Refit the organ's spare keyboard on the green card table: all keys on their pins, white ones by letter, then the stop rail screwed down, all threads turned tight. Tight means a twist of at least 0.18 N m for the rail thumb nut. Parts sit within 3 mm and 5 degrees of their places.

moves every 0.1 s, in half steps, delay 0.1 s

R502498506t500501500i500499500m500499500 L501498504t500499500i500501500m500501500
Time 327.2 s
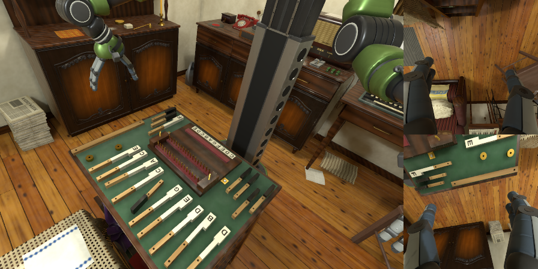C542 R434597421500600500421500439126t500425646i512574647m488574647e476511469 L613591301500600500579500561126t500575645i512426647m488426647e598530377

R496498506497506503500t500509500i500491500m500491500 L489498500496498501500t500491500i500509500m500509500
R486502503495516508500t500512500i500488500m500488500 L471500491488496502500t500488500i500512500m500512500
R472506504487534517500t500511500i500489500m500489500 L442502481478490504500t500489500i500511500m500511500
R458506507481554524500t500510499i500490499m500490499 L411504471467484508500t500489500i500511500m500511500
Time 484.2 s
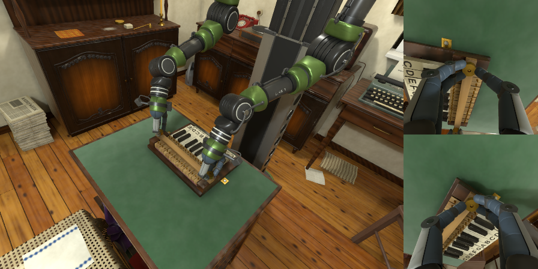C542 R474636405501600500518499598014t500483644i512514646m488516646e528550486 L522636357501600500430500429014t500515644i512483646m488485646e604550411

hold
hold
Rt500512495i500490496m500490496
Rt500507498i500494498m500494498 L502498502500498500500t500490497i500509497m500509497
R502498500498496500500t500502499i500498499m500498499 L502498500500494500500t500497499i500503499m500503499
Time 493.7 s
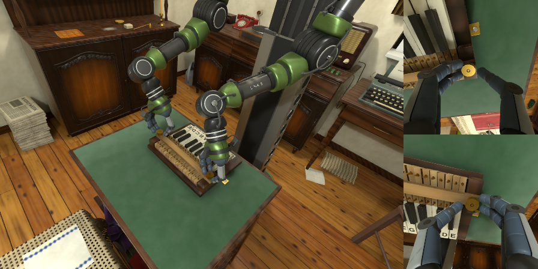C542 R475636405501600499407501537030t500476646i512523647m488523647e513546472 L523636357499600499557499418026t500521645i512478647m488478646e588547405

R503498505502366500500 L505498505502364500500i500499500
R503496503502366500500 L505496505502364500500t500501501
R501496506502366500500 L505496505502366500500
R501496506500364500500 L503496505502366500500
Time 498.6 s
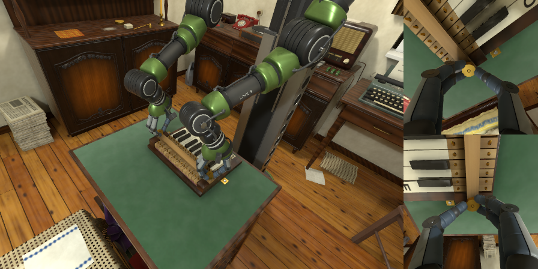C542 R475636405500600500428500431013t500486644i512515646m488517647e507539455 L523637357500600501600500494013t500514644i512483646m488485646e573539395

R501496504500578498500 L502496502498578500500
R501496506500566500500 L502496502498566500500
R501496506498562500500 L502496502498562500500
R501496506498562500500 L502496502498560500500
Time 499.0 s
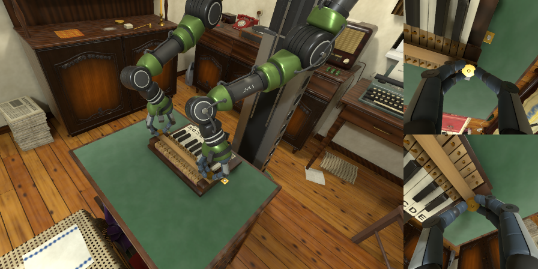C542 R475636405500600501402500481013t500485644i512515646m488517647e508542462 L523637357500600500580500439013t500514644i512483646m488485646e581544401

R501496506498562498500t500524488i500480491 L502496502498560500500
R501496506500562498500 L503496503500560502500
R501496506500562498500 L502496502500560502500
R501496506500562500500 L502496502500560502500
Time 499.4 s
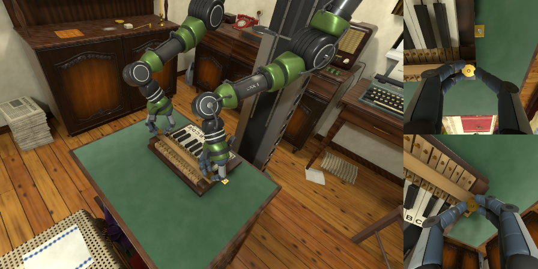C542 R475636405500600501401500517013t500485644i512514646m488516647e511544467 L522637357500600500553500415013t500514644i512483646m488485646e587547405

R501496506498556500500 L503496503498556500500
R503496505498542500500 L503496503498544500500t500476488i500523490m500521490
R503498503500482500500 L503498503500482500500
hold
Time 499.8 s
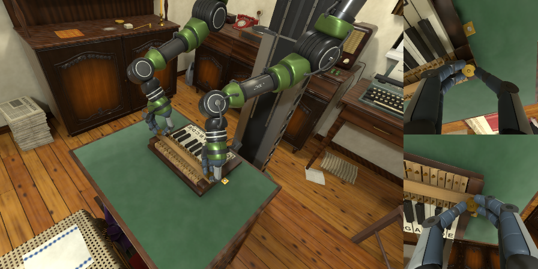C542 R475636405500600500410500544013t500485645i512514646m488516647e513546471 L522637357501600500527500404013t500514644i512483646m488485646e591548407

hold
hold
hold
R503496505498510498500 L503496503500508502500
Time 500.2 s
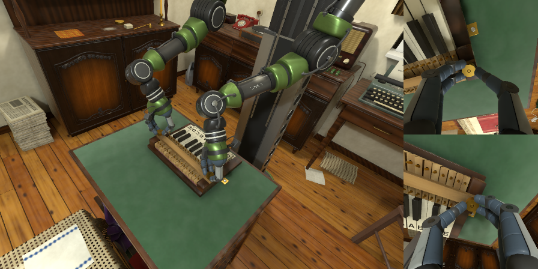C542 R475636405500600501405499531013t500485645i512514646m488516647e511545469 L522637357501600500540500409013t500514644i512484646m488485646e588547405

R506496507496520499500 L505496505498518502500
R506496507496530499500 L505496505498526502500
R505496505498534500500 L505496505498528502500
R505496505500536500500 L505496505500524502500
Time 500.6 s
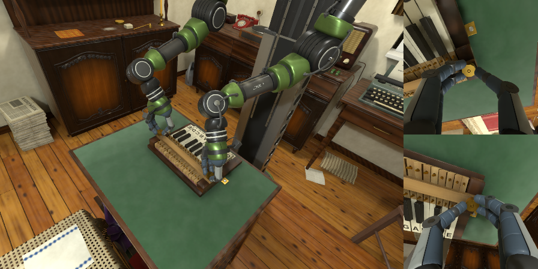C542 R475636405500600500408500540013t500485645i512514646m488516647e513546471 L522637357500600500532500405013t500514644i512484646m488485646e590548406

R505496505500536498500 L505496505500518500500
R505496505498530498500
R505496505498522498500 L505496505500506500500
hold
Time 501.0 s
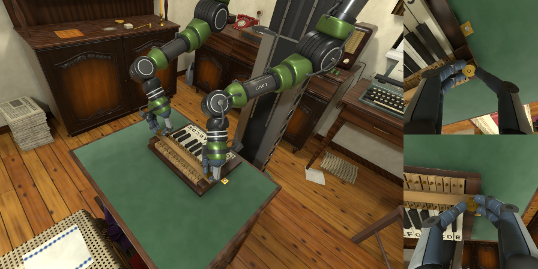C542 R475636404500600500418500557013t500485645i512514646m488516647e515547474 L522637357500600500522500402013t500515645i512484646m488485646e592548407

R505496505500506500500
hold
hold
hold
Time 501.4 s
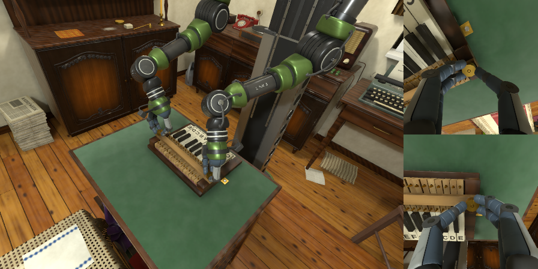C542 R475636404500600500421500561013t500485645i512514646m488516647e516547474 L522637357500600500521500402013t500515645i512484646m488485646e593548407

Rt500513495i500490496m500487496 L505494505t500487495i500511496m500511496
R505494505t500501500i500499500m500499500 Lt500499500i500501500m500501500
Rt500499500i500501500m500501500 L505492505t500501500i500499500m500499500
R505492505t500498500i500503500m500502500 L505490505t500502500i500497500m500497500
R505484505t500497499i500504499m500503499 L505484503t500503499i500496499m500497499
R505476505t500492499i500508499m500508499 L505476503t500508499i500492500m500493499
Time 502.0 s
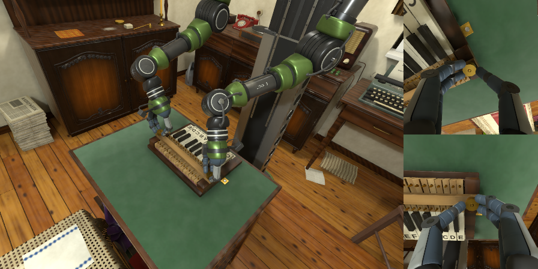C542 R475636405500600500421500561018t500482645i512517647m488518648e516547474 L522636357500600500521500402018t500518646i512482646m488482647e593549407

R504458509498500500500t500483500i500517499m500515499 L509460502498500502500t500518500i500485501m500483500
R504444518497500503500m500514500 L517444502t500515501i500487501m500485501
R504430536495500505500i500511501 L534430507497500505500i500491500
R508426554493500506500i500504501 L554426511495500505500
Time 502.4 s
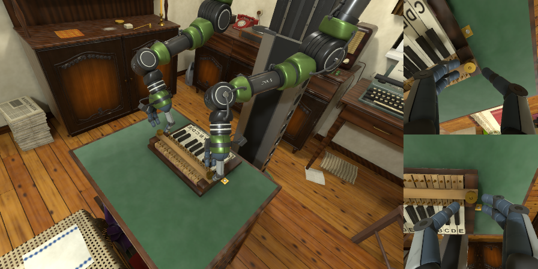C542 R476630406500600499421500562045t500468645i512531646m488530647e519548478 L524630357499600499521499402045t500532645i512470647m488469646e597549409

R511426567493500506500 L567426514493500506500m500499500
R512430573495500505500 L573432515493500506500i500499500
R510440576495500505500 L574440513495500505500
R510450574497500505500 L574450513495500505500
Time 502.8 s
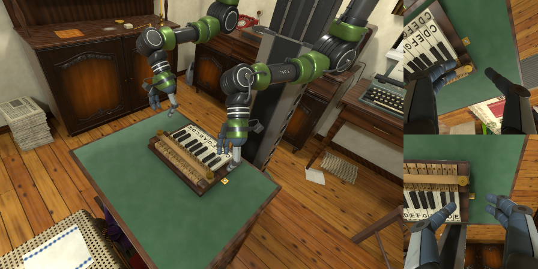C542 R477617417496600495421500562053t500465645i512535647m488534647e528551488 L534617359495600496520497402052t500535646i512466647m488466647e610551415

R509460568497500505500 L566460510
R508468558 L557468510497500503500
R505478544 L543478509
R504486530500500500500 L530484508
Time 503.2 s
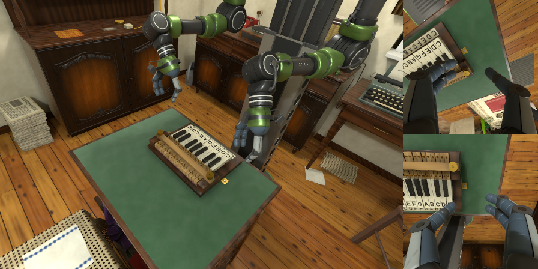C542 R478609428493600493421499562053t500465645i512535647m488534647e536551495 L545609361493600494521495402052t500535646i512466647m488466647e623550421

R501492516 L515492505
R502496508 L509496502
hold
hold
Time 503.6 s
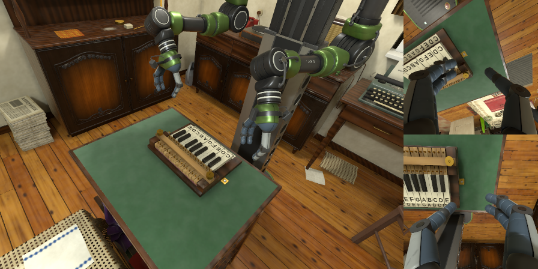C542 R478607432494600492421500562053t500465645i512535647m488534647e539551497 L549607362492599493521495402052t500535646i512466647m488466647e626550423

hold
hold
hold
hold
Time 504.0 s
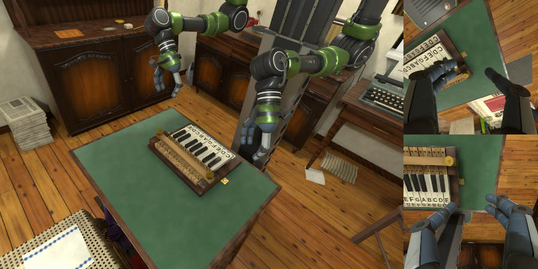C542 R478607432494600493421499562053t500465645i512535647m488534647e539551497 L549607362493599493521495402052t500535646i512466647m488466647e626550423

hold
hold
hold
hold
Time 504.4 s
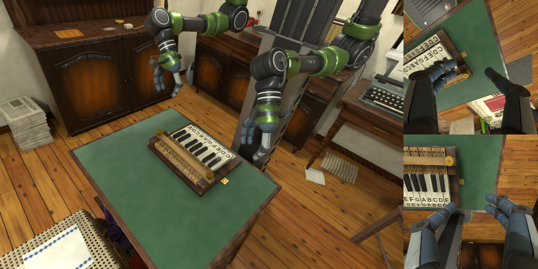C542 R478607432494600493421499562053t500465645i512535647m488534647e539551497 L549607362493599493521495402052t500535646i512466647m488466647e626550423

done
